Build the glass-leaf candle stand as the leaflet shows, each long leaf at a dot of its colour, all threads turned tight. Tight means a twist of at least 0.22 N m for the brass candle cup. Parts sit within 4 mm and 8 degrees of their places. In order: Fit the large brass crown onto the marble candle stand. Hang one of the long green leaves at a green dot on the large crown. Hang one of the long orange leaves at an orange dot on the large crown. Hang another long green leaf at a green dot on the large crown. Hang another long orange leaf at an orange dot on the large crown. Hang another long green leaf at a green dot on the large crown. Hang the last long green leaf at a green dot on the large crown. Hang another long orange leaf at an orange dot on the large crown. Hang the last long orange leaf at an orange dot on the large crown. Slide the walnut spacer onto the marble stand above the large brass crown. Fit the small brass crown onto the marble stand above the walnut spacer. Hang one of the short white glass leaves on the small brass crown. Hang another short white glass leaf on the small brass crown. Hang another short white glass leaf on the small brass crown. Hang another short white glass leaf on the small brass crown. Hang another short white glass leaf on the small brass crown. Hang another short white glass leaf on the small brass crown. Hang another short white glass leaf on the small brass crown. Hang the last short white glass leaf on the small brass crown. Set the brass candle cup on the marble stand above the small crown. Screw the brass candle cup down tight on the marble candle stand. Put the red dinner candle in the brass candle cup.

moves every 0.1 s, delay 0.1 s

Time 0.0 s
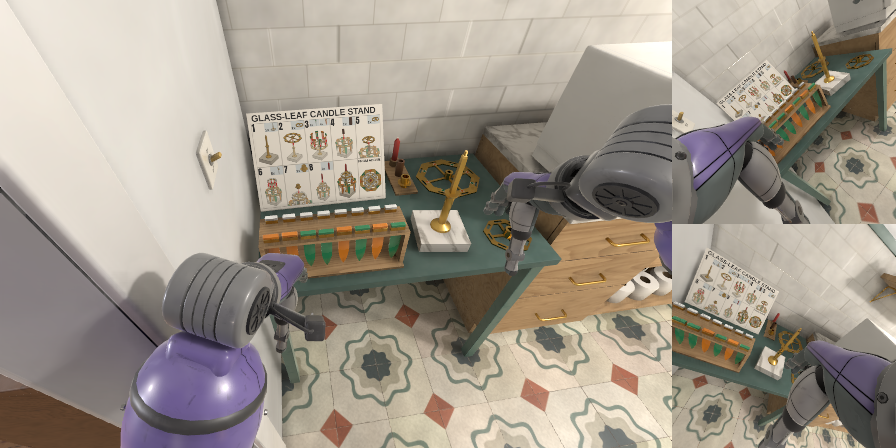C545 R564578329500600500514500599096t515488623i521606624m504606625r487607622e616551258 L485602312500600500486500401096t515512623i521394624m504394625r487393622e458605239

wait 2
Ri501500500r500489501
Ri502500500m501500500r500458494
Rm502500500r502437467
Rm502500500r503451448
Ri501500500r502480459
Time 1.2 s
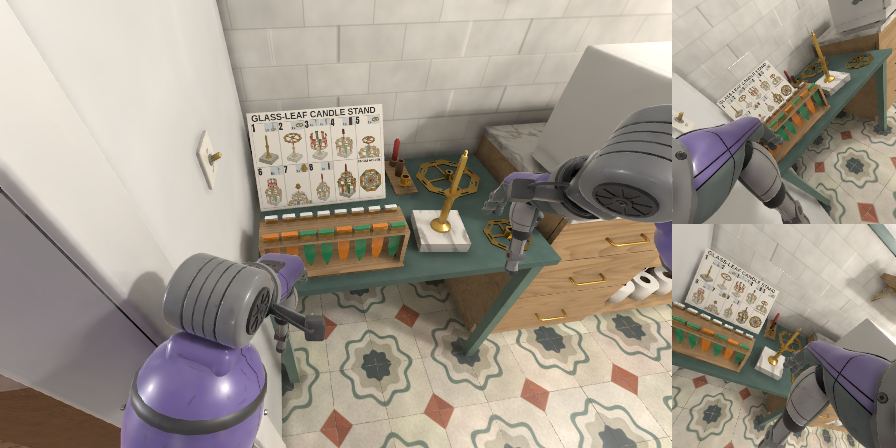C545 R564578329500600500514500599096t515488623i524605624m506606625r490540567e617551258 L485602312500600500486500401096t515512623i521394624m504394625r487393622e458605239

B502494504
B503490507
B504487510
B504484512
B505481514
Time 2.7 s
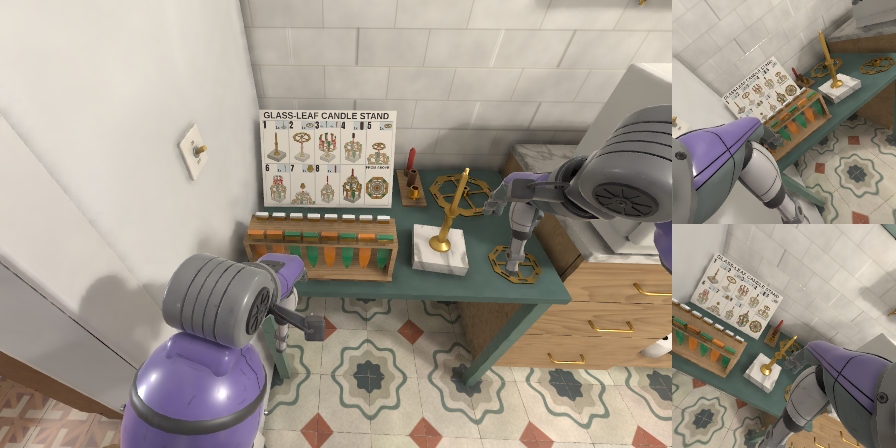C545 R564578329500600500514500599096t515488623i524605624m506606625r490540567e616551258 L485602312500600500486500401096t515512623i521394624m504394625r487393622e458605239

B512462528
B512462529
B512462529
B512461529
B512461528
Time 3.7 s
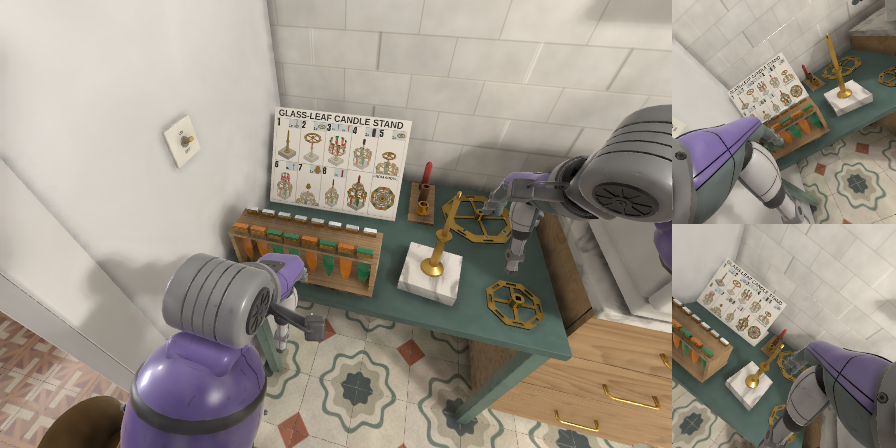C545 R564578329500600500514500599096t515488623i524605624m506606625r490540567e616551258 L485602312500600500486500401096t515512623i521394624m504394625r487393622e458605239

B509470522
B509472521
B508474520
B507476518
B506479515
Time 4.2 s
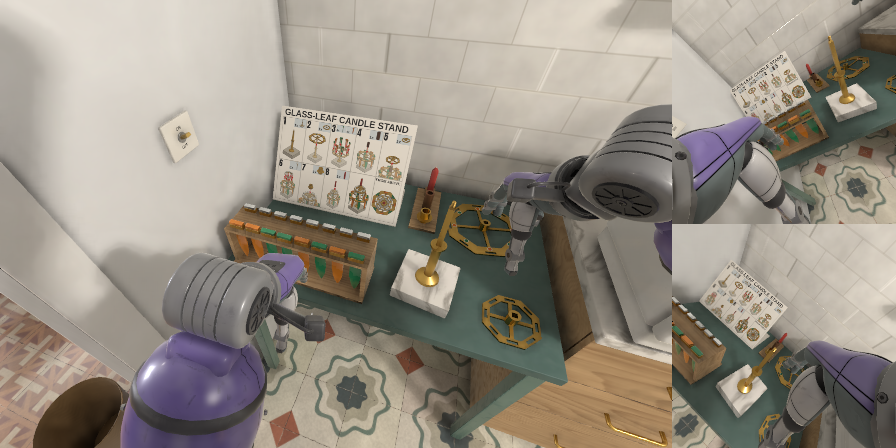C545 R564578329500600500514500599096t515488623i524605624m506606625r490540567e616551258 L485602312500600500486500401096t515512623i521394624m504394625r487393622e458605239

B505481513
B504485511
B503488510
B503491507
B502494504
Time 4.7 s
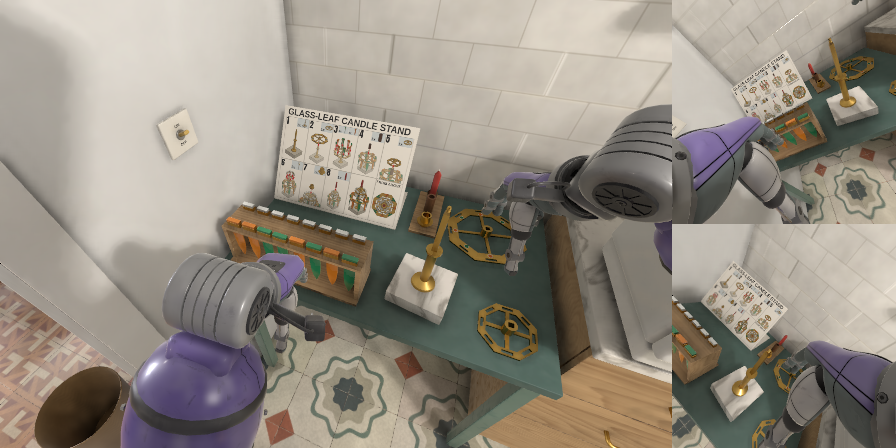C545 R564578329500600500514500599096t515488623i524605624m506606625r490540567e616551258 L485602312500600500486500401096t515512623i521394624m504394625r487393622e458605239

hold
hold
hold
R500501500 L500501500
R501507500499500500500e499509502 L500508499499500500500e500504498
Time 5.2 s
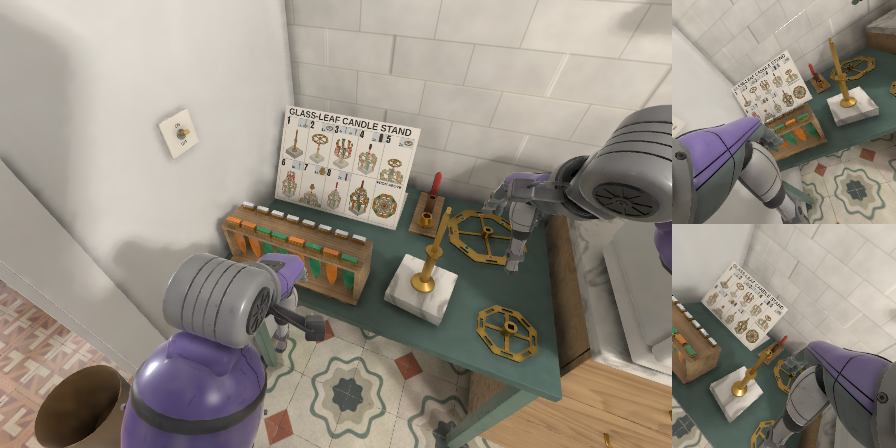C545 R564578329500600500514500599096t515488623i524605624m506606625r490540567e617551258 L485602312500600500486500401096t515512623i521394624m504394625r487393622e458605239

R500514500e499520504 L500520497496500501500e500510496
R499520500499500500500e499529506 L499532494494500501500e500517495
R500522500e500533507 L499540493493500501500e499521492
R500526500499500500500e500535506 L498548490492500501500e498523488
R500524500e500533505 L499547490492500501500e497522488
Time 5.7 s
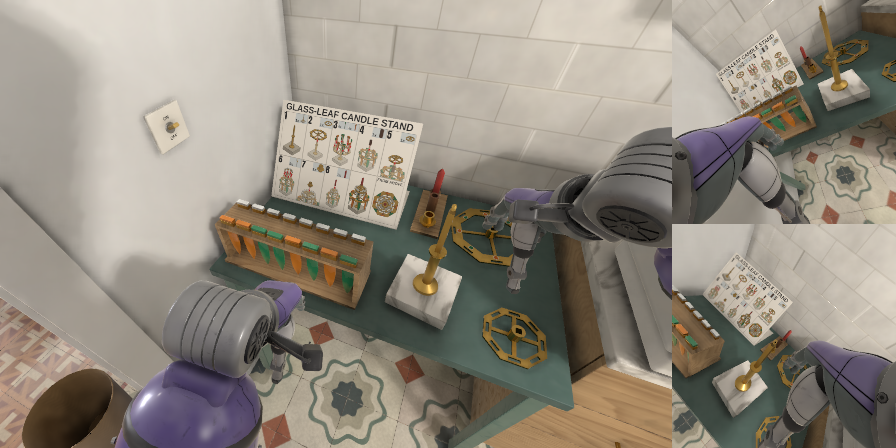C545 R563581322500600498514502599096t515488623i524605624m506606625r490540567e615557253 L483612301498599488486488402096t515512623i521394624m504394625r487393622e456604227

R500520500e500530505 L499539492494500501500e498521492
R500519500e500528505 L499535493495500501500e499521494
R500519500e500528505 L499533492495500501500e500521494
R500518500501500500500e500527504 L499532492495500500500e499520494
R500517500e500525504 L499529493496500500500e499520495
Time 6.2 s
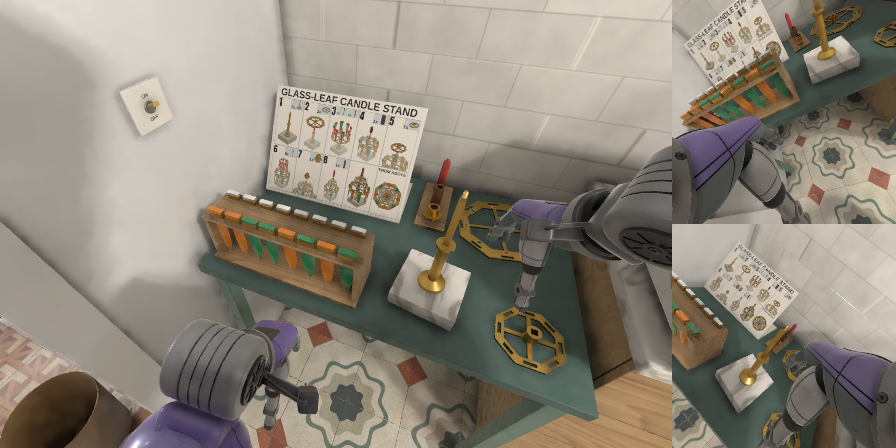C545 R562579315500600499514501599096t515488623i524605624m506606625r490540567e614558249 L482620289497597477486477404096t515512623i521394624m504394625r487393622e455601217

R500519500e499526505 L499529493496500501500e499520495
R500518500e499525504 L499528494497500501500e500519496
R500519500e499525504 L499527495497500500500e500519495
R500519500e499525504 L499526494497500500500e500519496
R500520501e498526503 L499526494497500501500e499519497
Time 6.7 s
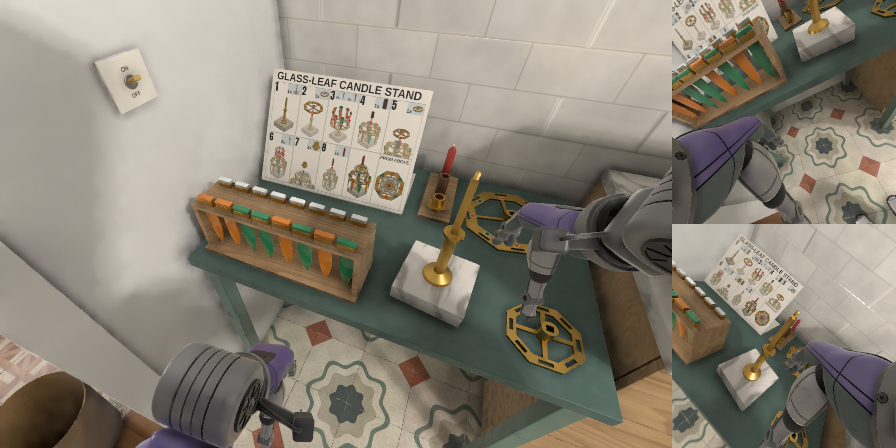C545 R561577311500600498514502599096t515488623i524605624m506606625r490540567e613561247 L481622282496596471486471405096t515512623i521394624m504394625r487393622e454601211

R500519501501500500500e498525502 L499525495497500501500e499518497
R500518500e499523502 L499523496e500517497
R500518500e498524503 L499523496498500500500e500518497
R500517500e497524503 L500521496498500500500e500518498
R499516500e497524504 L500519496498500500500e501518500
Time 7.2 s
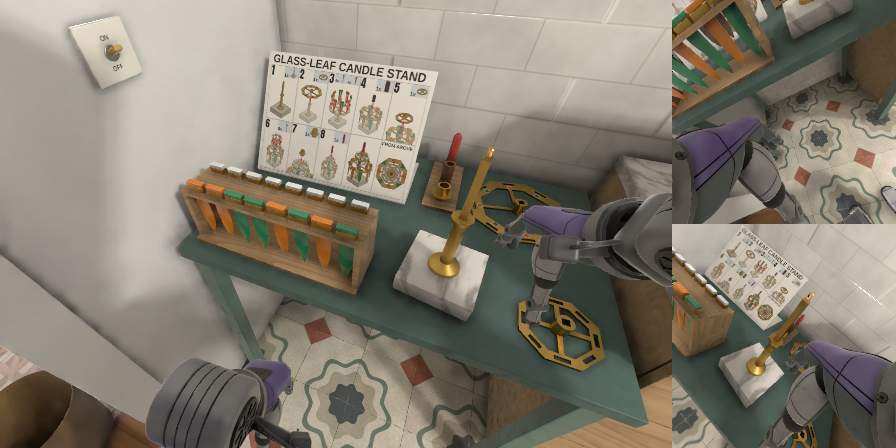C545 R561576309500600499514501599096t515488623i524605624m506606625r490540567e612563246 L480624277495594467487467407096t515512623i521394624m504394625r487393622e453599207

R500510500e497519505 L500512498e501515501
Re497511503 L500505499
R500500500501500500500
hold
hold
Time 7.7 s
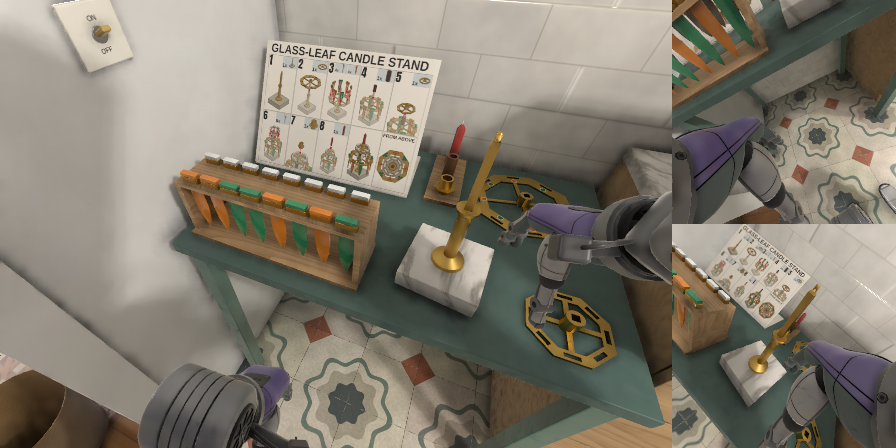C545 R561574308500600501514500599096t515488623i524605624m506606625r490540567e611565246 L480623275496594466487466407096t515512623i521394624m504394625r487393622e453599206

hold
R503502505500502500500t500505501i500492501m500495500
R507504510501504501500t500510501i500486501m500489500
R513505518502506502500t500511501i500486500m500488500
R518506526502509504500t500513500i500489500m500488500
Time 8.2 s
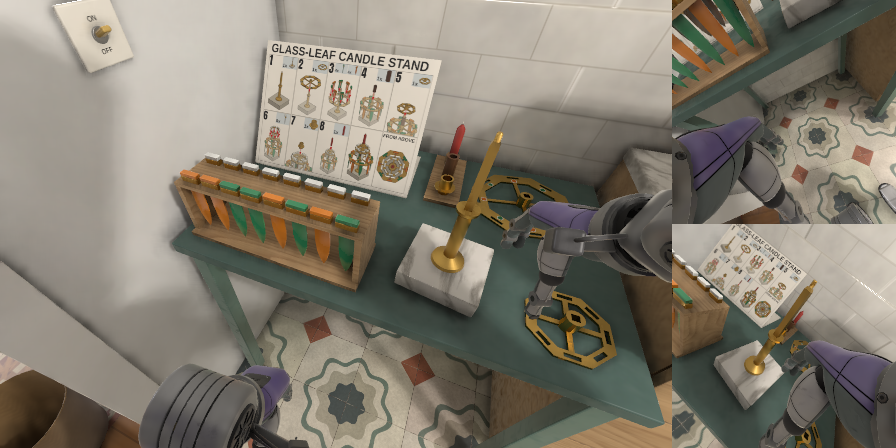C545 R564575313498600502519499598082t515497624i524591625m506596625r490540567e610565246 L480623275496594466487466407096t515512623i521394624m504394625r487393622e453599206

R523508534503512505500t500512500i500488500m500488500
R526510539504514505500t500512500i500489500m500488500
R528510540505514505500t500511500i500495500m500489500
R529509541505514505500t500504500i500497500m500495500
R528509540505515505500t500503500m500496500
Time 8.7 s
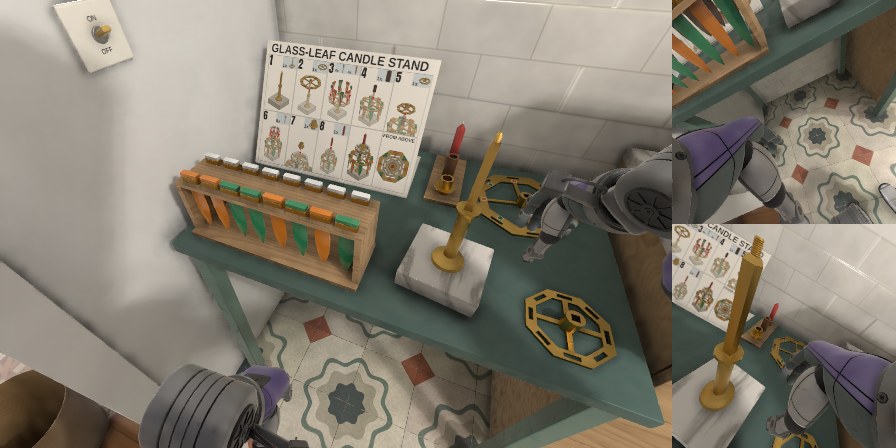C545 R578580334489599509543496590050t515514624i524579625m506579625r490540567e607568249 L480623275495594466487466407096t515512623i521394624m504394625r487393622e453599206

R527510540505515505500t500502500i500498500r500500499
R528510541505515505500t501516498i499492499m500492498r500501498
R528510541505514505500t500502500i500499500m500499500r500501500
R528510541505515505500i500502500m500502500r500500501e488497520
R528510541505515505500
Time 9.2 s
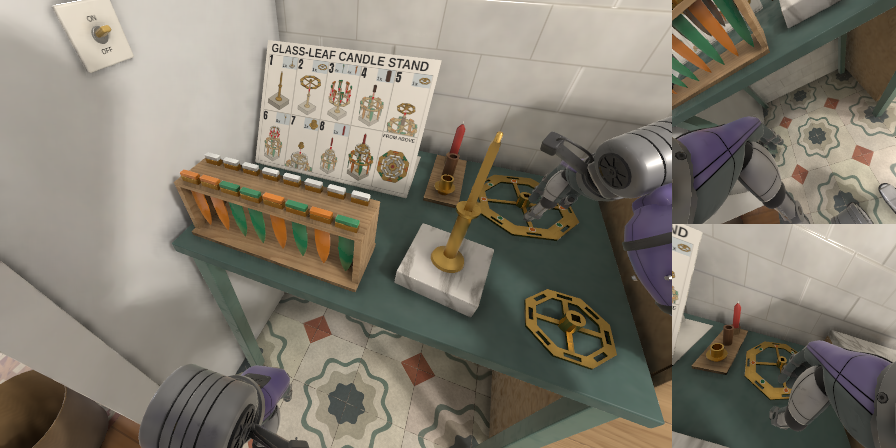C545 R592586356483597520566496575041t515519624i523576625m506576625r490541566e600568259 L480623275495594466487466407096t515512623i521394624m504394625r487393622e453599206

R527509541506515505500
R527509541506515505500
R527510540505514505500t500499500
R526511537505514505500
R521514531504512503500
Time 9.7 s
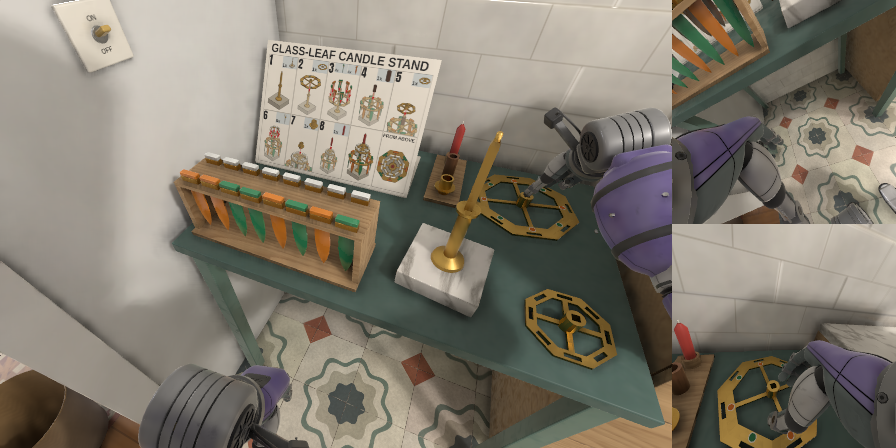C545 R608592380480592533585500553046t515516624i523577625m506578625r490540566e590561274 L480623275495594466487466407096t515512623i521394624m504394625r487393622e453599206

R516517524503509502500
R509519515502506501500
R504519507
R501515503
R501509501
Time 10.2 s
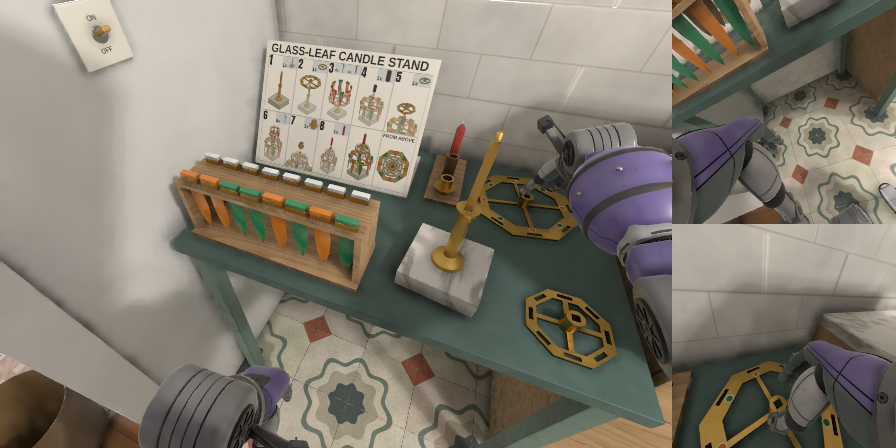C545 R611600385481591536588500547046t515516624i523577625m506578625r490540566e582555282 L480623275495594466487466407096t515512623i521394624m504394625r487393622e453599206

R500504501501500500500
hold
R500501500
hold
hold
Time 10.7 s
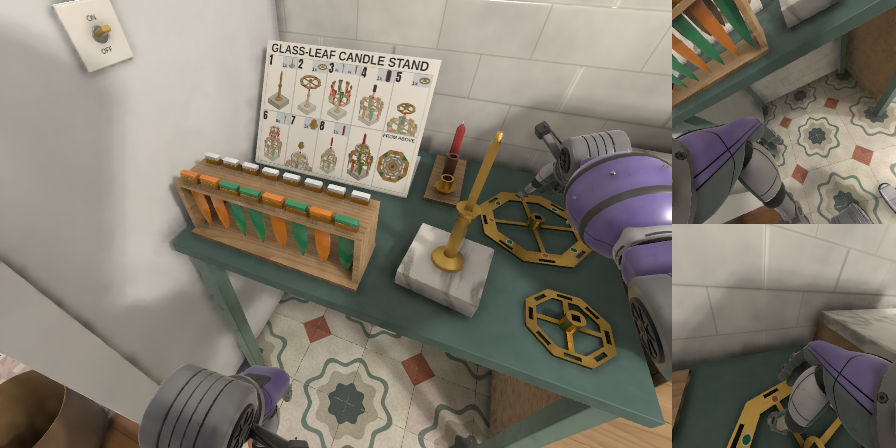C545 R611602386480591537588500547046t515516624i523577625m506578625r490540566e582555282 L480623275495594466487466407096t515512623i521394624m504394625r487393622e453599206

hold
R499499495
R499498489
R499499479
R497499470
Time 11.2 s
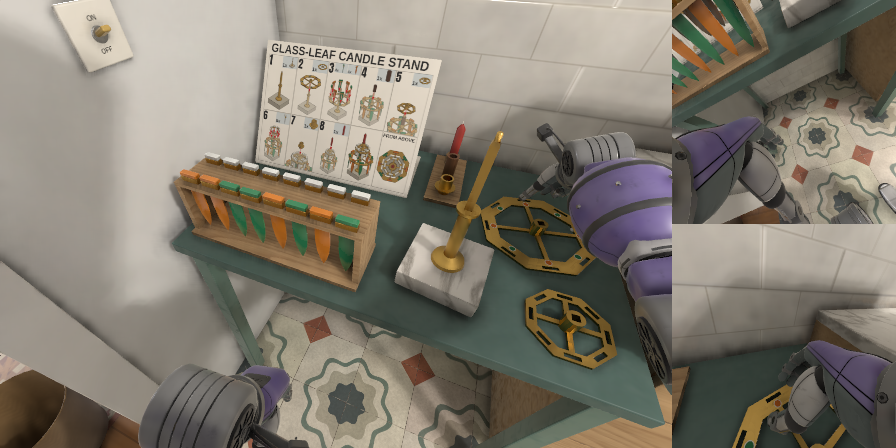C545 R611601380481591537588499547046t515516624i523577625m506578625r490540566e586562276 L480623275496594466487466407096t515512623i521394624m504394625r487393622e453599206

R496500465e523525464
R495502465
R496507470
R498512479500500501500
R500515490
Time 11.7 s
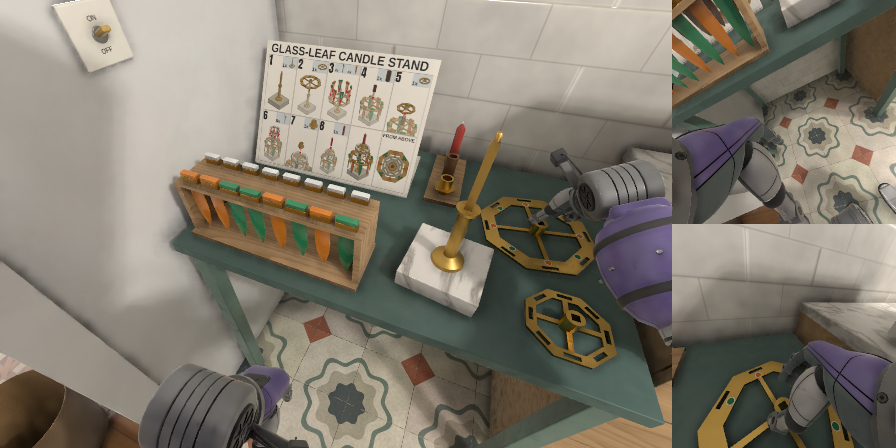C545 R609604364481591538588499547046t515516624i523577625m506578625r490540566e595573259 L480623275496594466487466407096t515512623i521394624m504394625r487393622e453599206

R500515497
R500511500
R500506500
R500503500
hold
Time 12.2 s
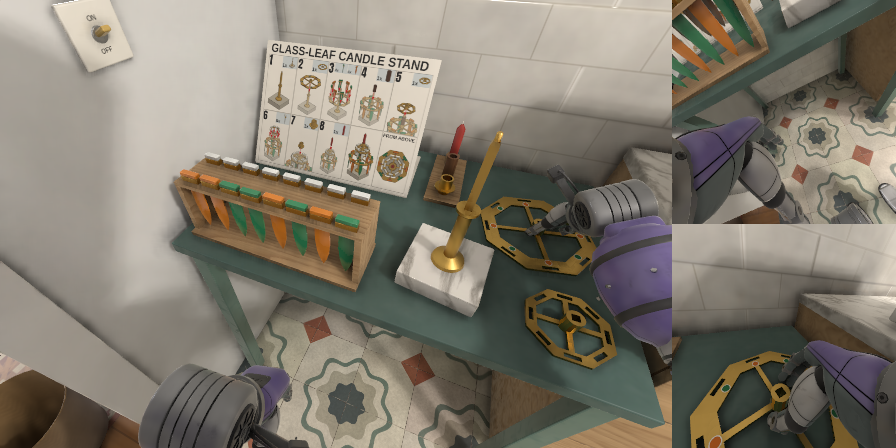C545 R609609363480591537588500547046t515516624i523577625m506578625r490540566e595574258 L480623275495594466487466407096t515512623i521394624m504394625r487393622e453599206

hold
hold
R500500500500501500500t500505500i500495500m500496500
R500501501
Rt500505500i500495500m500496500
Rt500504500i500496500m500496500
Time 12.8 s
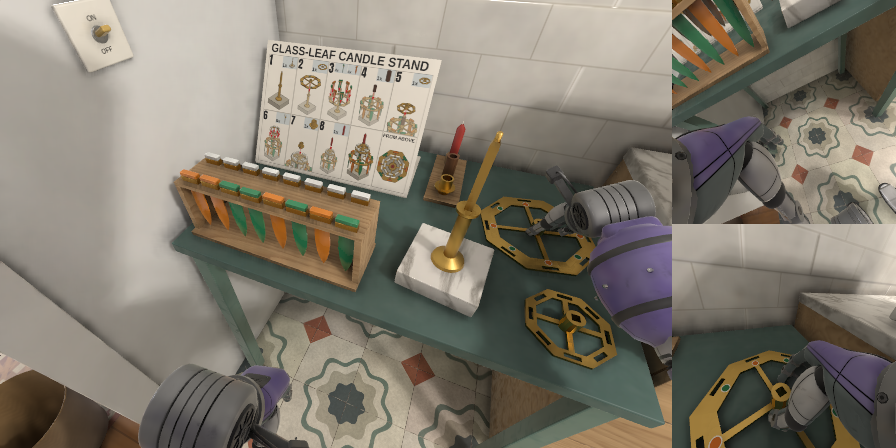C545 R609609364481591538589500546037t515521624i523572625m506574625r490540566e594574259 L480623275495594466487466407096t515512623i521394624m504394625r487393622e453599206

Rt500504500i500496500m500496500
Rt500504500i500496500m500496500
Rt500504500i500496500m500496500
Rt500504500i500496500m500496500
Rt500504500i500496500m500496500
Rt499500500i500495500m500501500
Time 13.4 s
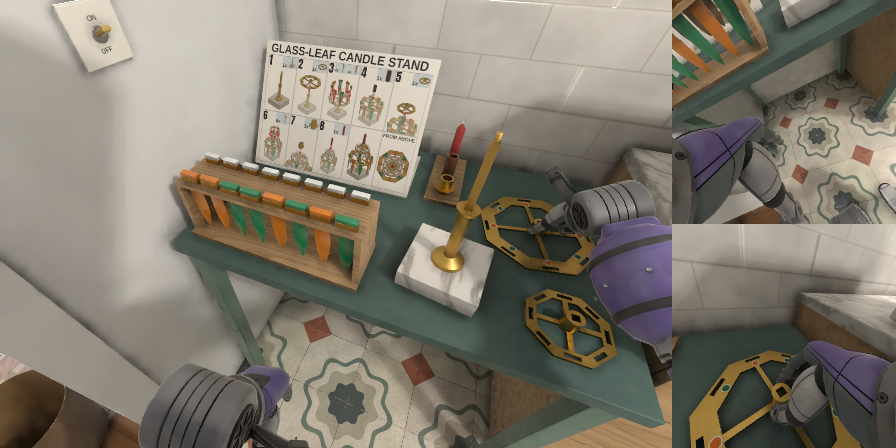C545 R609609364481591538589500546025t515526625i524565626m506568626r490540566e594574259 L480623275495594466487466407096t515512623i521394624m504394625r487393622e453599206

Rt500507498i500497499m500497499r500500499
Rt502520494i499492497m500491497r500500497
Rt503531488i498486495m499485494
Rt504533486i498484494m499484493r500500497
Rt504532487i498484494m499484493r500500497
Rr500500497
Rr500500497
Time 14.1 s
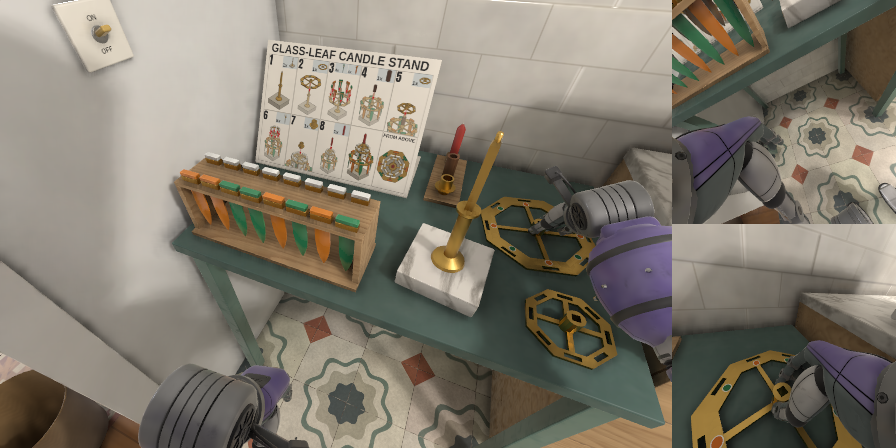C545 R609609364481591538589500546020t515530624i524564625m507566625r490540562e594575259 L480623275496594466487466407096t515512623i521394624m504394625r487393622e453599206

Rr500501497
R501499499500500500500
Rt505532487r500501498
hold
Rr500501498
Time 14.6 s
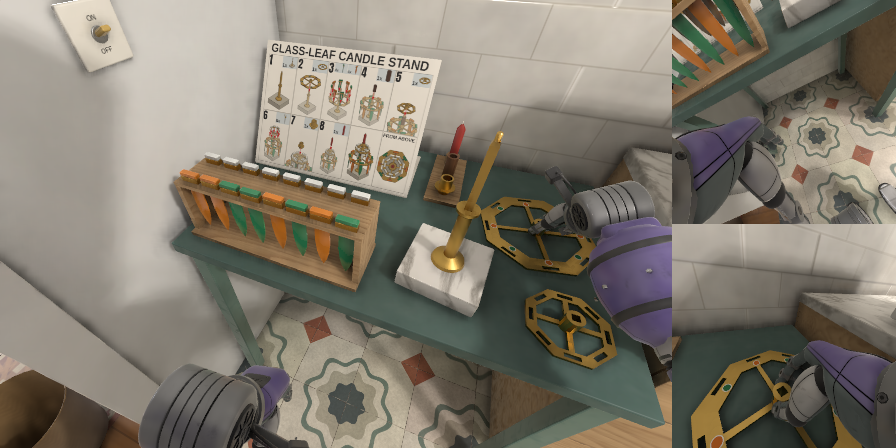C545 R609609364480590538589500546020t515530624i524564625m507566625r490542557e594575258 L480623275495594466487466407096t515512623i521394624m504394625r487393622e453599206

R501497500
R501494500
R500486500
R499475500501499500500
R496463498501496500500
R493454496500493500500
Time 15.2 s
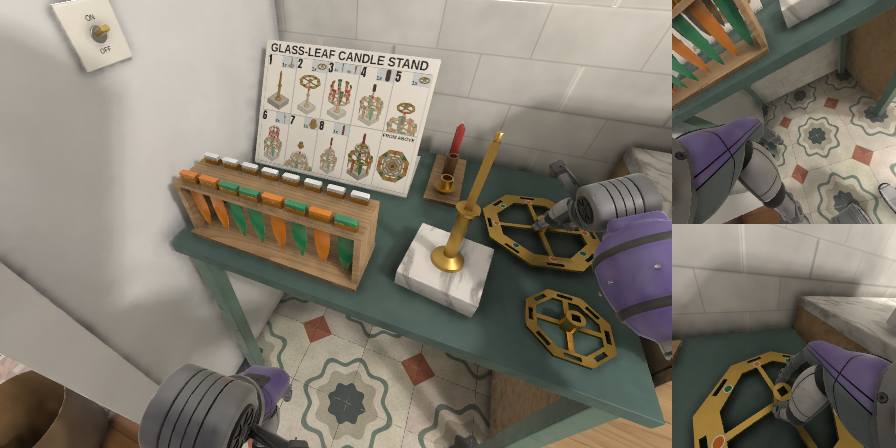C545 R609603363480591537588500547020t514530624i524564625m506566625r490542556e596573258 L480623275495594466487466407096t515512623i521394624m504394625r487393622e453599206

R489449495500489500500e515484500
R486448494500485500500e516482500
R484449492500483500500t507531487i497483494m499484493r500501500e514482501
R483448492500483500500e511482503
R483448492500483501500e509480506
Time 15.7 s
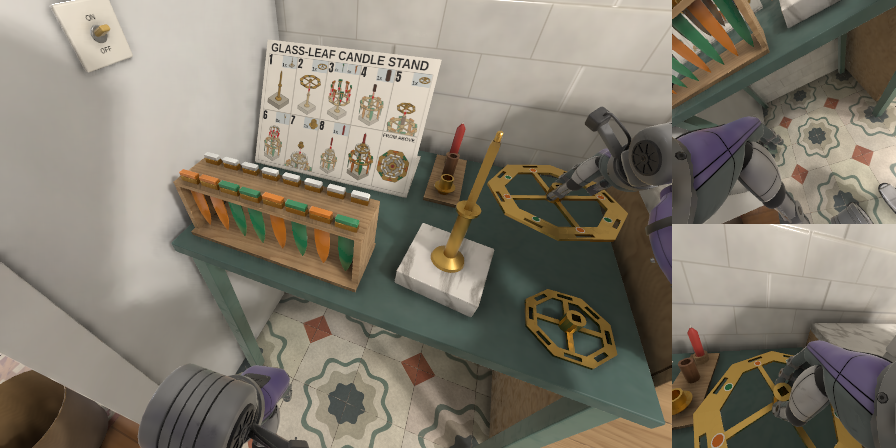C545 R600575360471591530572500569020t515530624i525564625m506566625r490543556e603564259 L480623275495594466487466407096t515512623i521394624m504394625r487393622e453599206

R483449493500483501500e508479508
R483449493500482500500e506478510
R483448492500482500500e503477512
R483448492500483500500e501475514
R481449493500482501500e499474515
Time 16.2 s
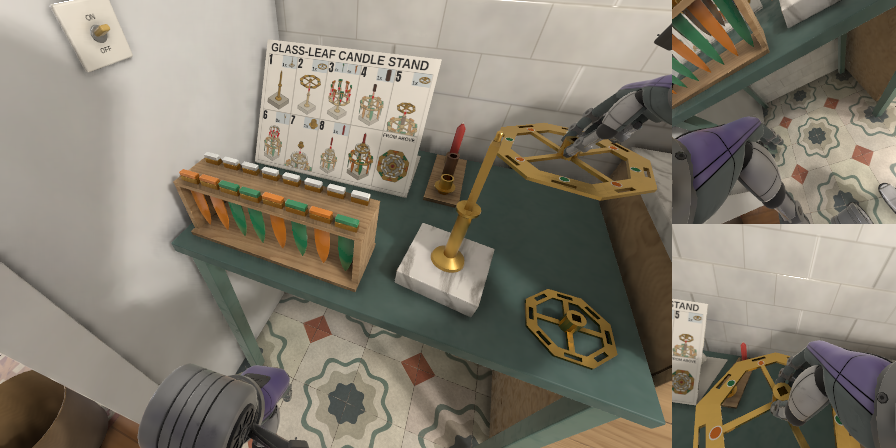C545 R592551355463591521549500587019t517530624i525564625m505565625r490543556e605552265 L480623275495594466487466407096t515512623i521394624m504394625r487393622e453599206

R479456492500482501500
R475460489501483500500
R469472486500483500500
R463480484500483500500
R457488482500483500500
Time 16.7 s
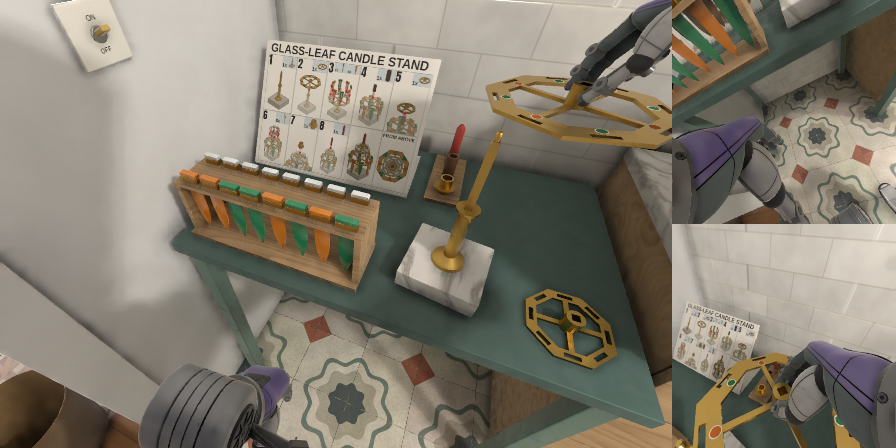C545 R578532349459591508518500598019t517530624i525564625m505565625r490543556e603544272 L480623275495594466487466407096t515512623i521394624m504394625r487393622e453599206

R455493481500483500500t503531487i496483494m500486493
R460497483500485501500e494503504
R466500485500487501500e500500500
R477503490500491500500e502500498
R487504494499495500500
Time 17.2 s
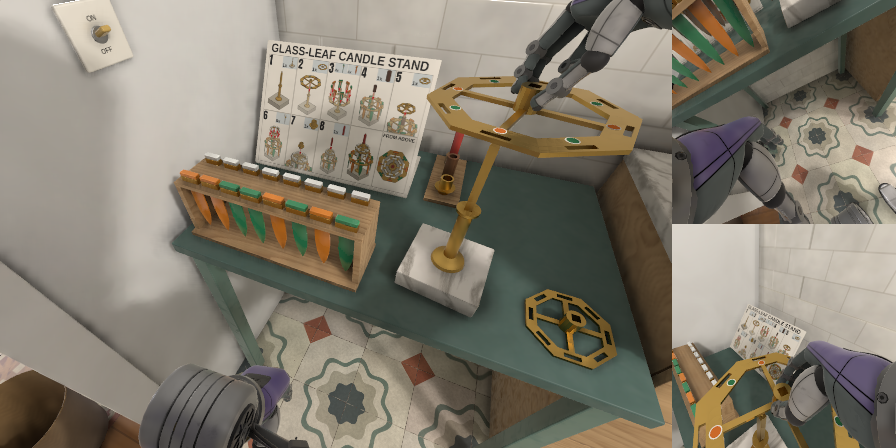C545 R556531340458591496490499599020t516530624i523565625m505565625r490543556e600545274 L480623275495594466487466407096t515512623i521394624m504394625r487393622e453599206

R494504497
R499503499
R501500500
hold
hold
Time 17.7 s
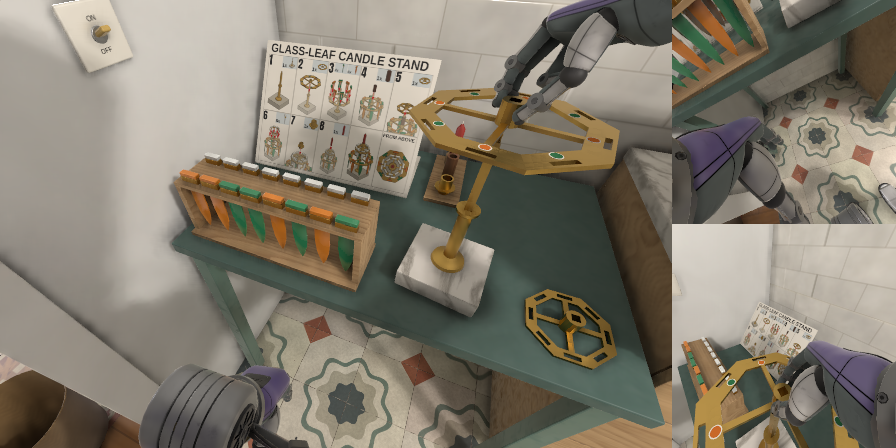C545 R554533339458591494487500599020t516530624i523565625m505565625r490543556e600546273 L480623275495594466487466407096t515512623i521394624m504394625r487393622e453599206

R500498499501498500500
R499499499502496500500
R499500498503494500500
R498500498503493501500
R499501499503494501500t502531487
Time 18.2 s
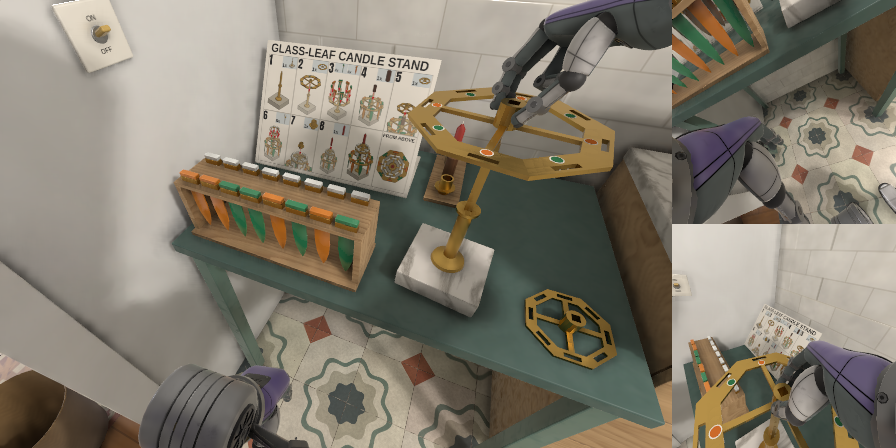C545 R553534338458591494479496598020t516530624i523565625m505565625r490543556e600548272 L480623275495594466487466407096t515512623i521394624m504394625r487393622e453599206

R499502499502496500500
R500503499501498500500
R500503499
R500502499
R500501500
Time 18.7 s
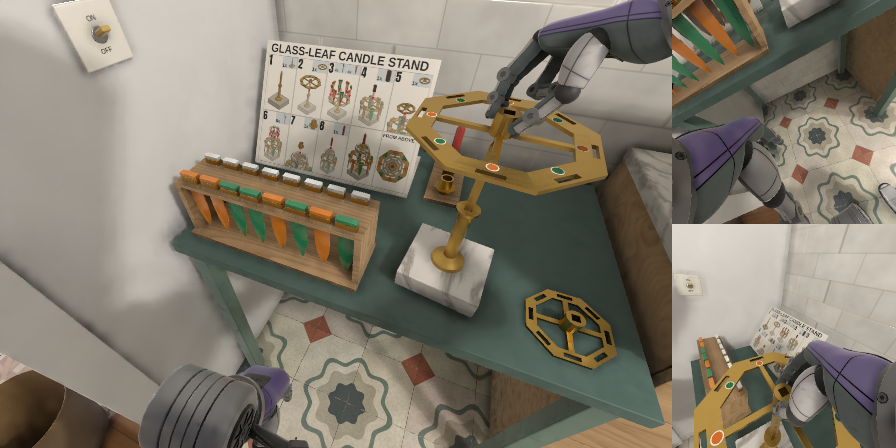C545 R553537338458591495475494597020t514530624i523564625m505565625r490543556e601550271 L480623275495594466487466407096t515512623i521394624m504394625r487393622e453599206

hold
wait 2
R500498499
R500499499499501499500
R500500499499503499500
R500500499499504500500
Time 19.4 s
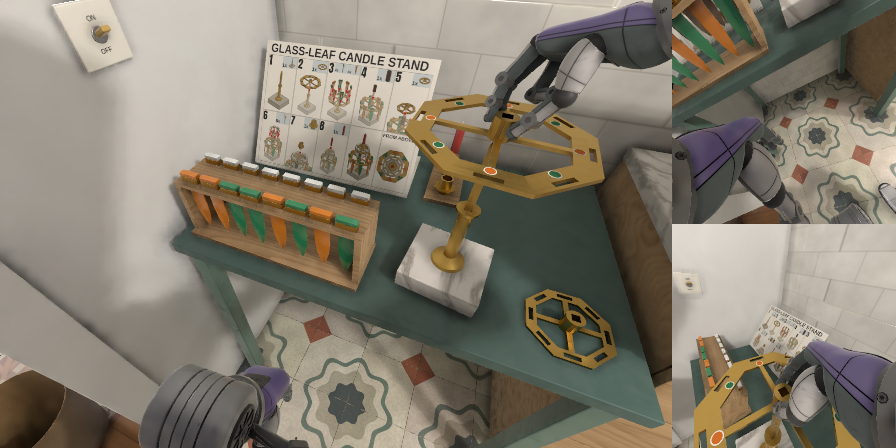C545 R553538338459591494477496597020t514530624i523564625m505565625r490543556e601550271 L480623275495594466487466407096t515512623i521394624m504394625r487393622e453599206

R500502499499503500500
R500504499500502499500
R500506499t505531487
R500508499
R500512499
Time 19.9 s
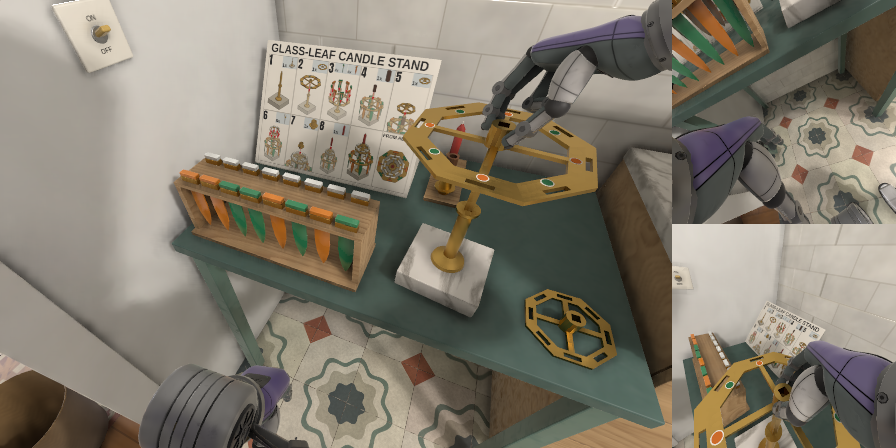C545 R553542338459591495481496598020t514530624i523564625m505565625r490543556e601553269 L480623275495594466487466407096t515512623i521394624m504394625r487393622e453599206

R500515500
R501517500
R501518499
R501518499
R500519499
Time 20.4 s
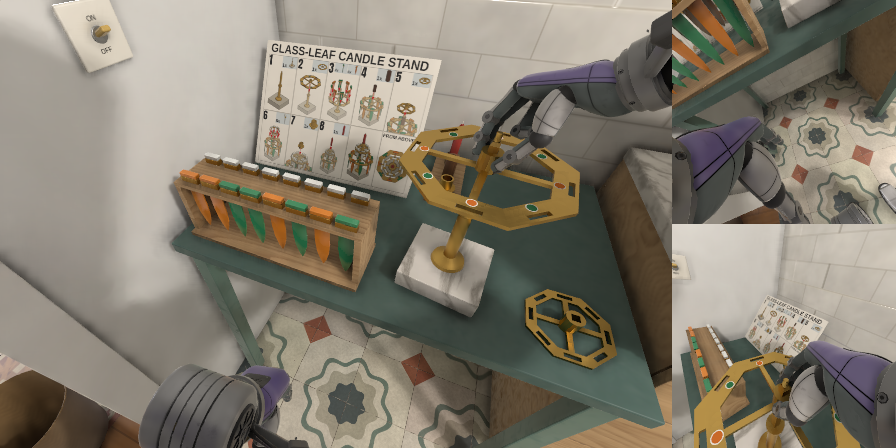C545 R553553337459591495480496598020t514530624i523564625m505565625r490543556e602559265 L480623275495594466487466407096t515512623i521394624m504394625r487393622e453599206

R500518500
R501518500
R501518499
R500516499
R500512499
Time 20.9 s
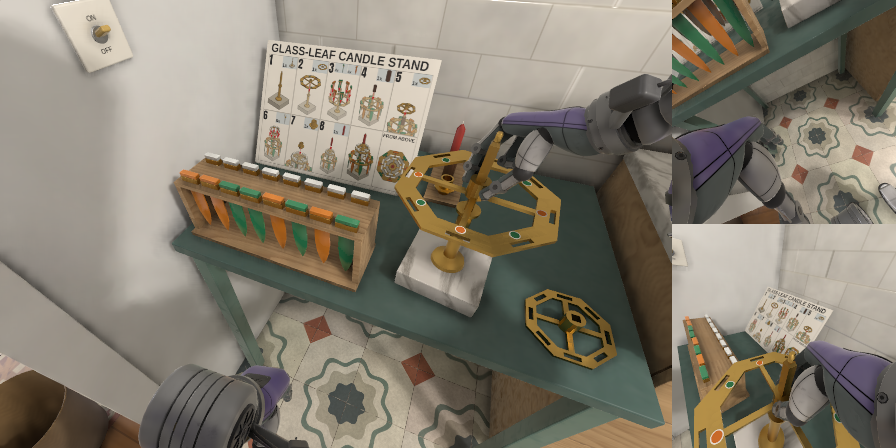C545 R553563337459591495480496598020t514530624i523564625m505565625r490543556e602565260 L480623275495594466487466407096t515512623i521394624m504394625r487393622e453599206

R501508500
R501504500
R500502499
hold
hold
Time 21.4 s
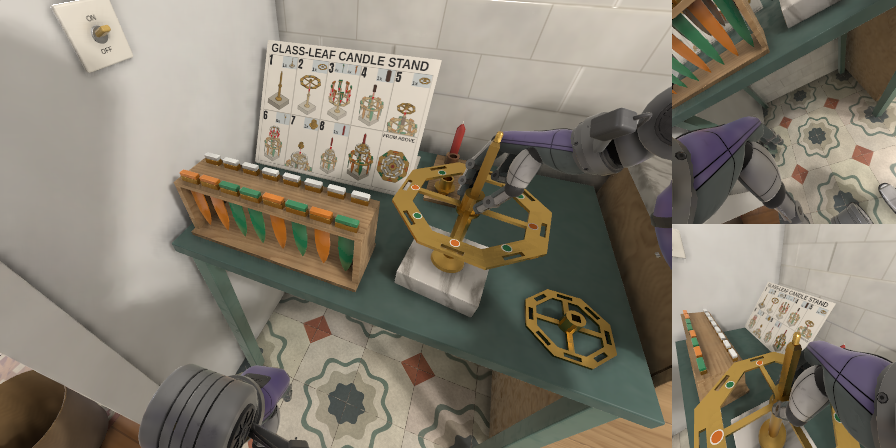C545 R553568338459591495480496598020t515530624i523564625m505565625r490543556e602566259 L480623275495594466487466407096t515512623i521394624m504394625r487393622e453599206

Rt506530487i498482493
hold
R500500500t504523491i498486495m500488495
Rt501508498i499495499m500496499
Rt499500500i500501500m500501500
Rt500499500i500502500m500502500
Rt500499500i499502500m500502500
Rt500499500i499502500m500502500
Rt500494500i500505500m500505500r500499501
Rt501491500i500508500m500508500r500499505
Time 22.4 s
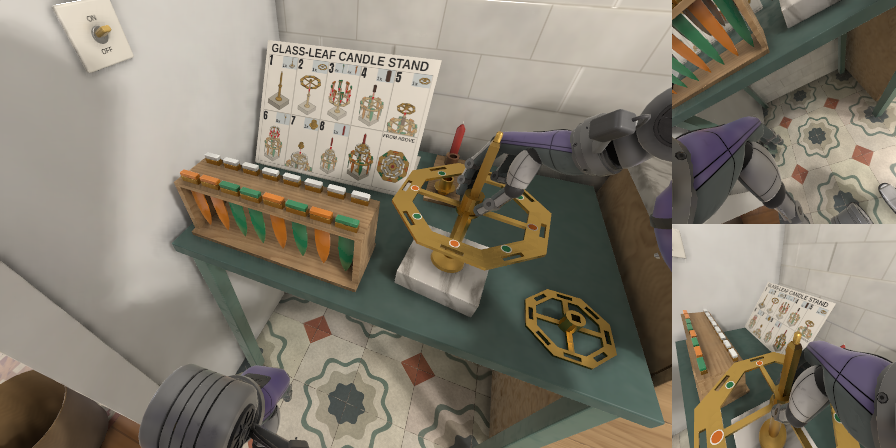C545 R553567338459591495480496598028t514526624i523569625m505570625r490543556e602566259 L480623275495594466487466407096t515512623i521394624m504394625r487393622e453599206

Ri501506500m501506500r500497506
Rm501502500r500498507
Rt500499500r500499505
hold
hold
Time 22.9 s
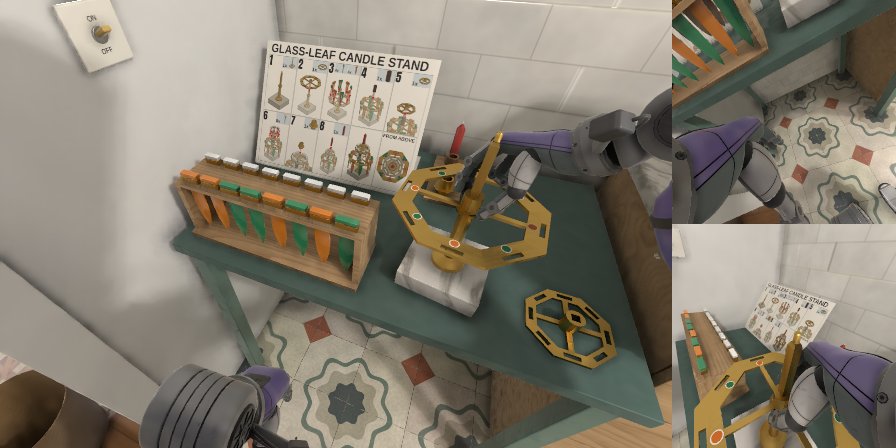C545 R553567338459591495480496598041t515518624i524575625m506575625r490540565e602566259 L480623275495594466487466407096t515512623i521394624m504394625r487393622e453599206

R502496500r500500501
R504491500
R508484500
R511477501
R512470501
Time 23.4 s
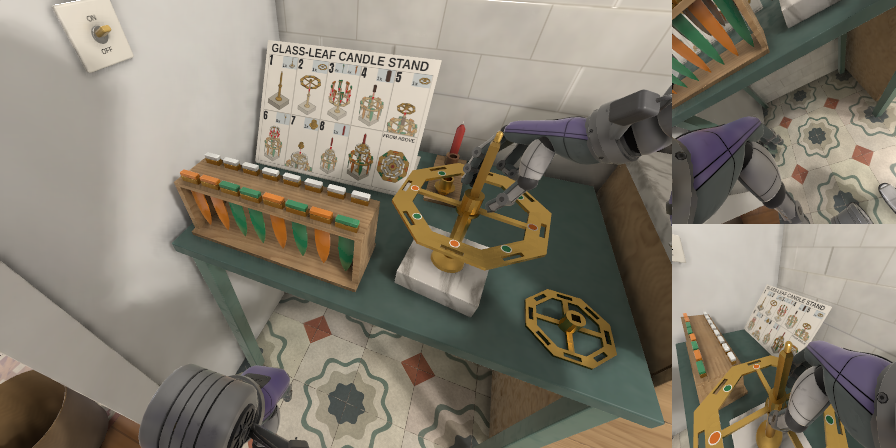C545 R556561338459591495481496598041t515519624i524575625m506575625r490540566e603563261 L480623275495594466487466407096t515512623i521394624m504394625r487393622e453599206

R512465501500501498500
R510460500500501496500
R507457498500501494500
R507462493500502492500
R510469486500502491500
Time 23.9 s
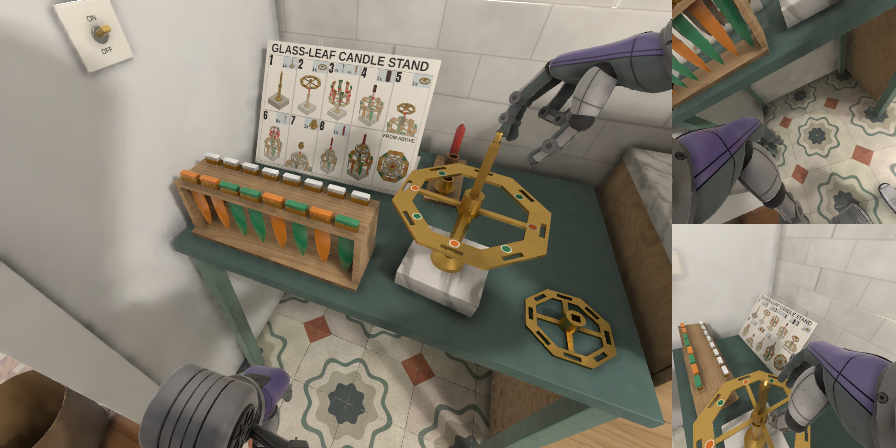C545 R562540337467594497483498598041t515519624i524575625m506575625r490540566e605549268 L480623275495594466487466407096t515512623i521394624m504394625r487393622e453599206

R517484477500502491500e519481486
R522497470501502491500e526485473
R526507465501501491500
R527515463500501491500
R527518463500502491500
